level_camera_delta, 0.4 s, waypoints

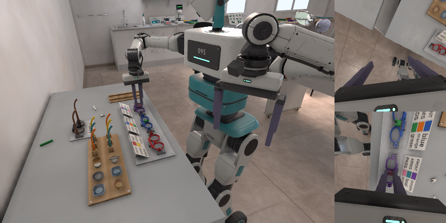R -171 482 984, 1 100 0, -95 1 -32, 19. L 190 315 448, 0 100 0, -81 0 58, 128. Base. Camera 534, -2 48 88, 100 3 0

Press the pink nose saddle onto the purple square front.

R499511501500500500481 L500500500 B500500500
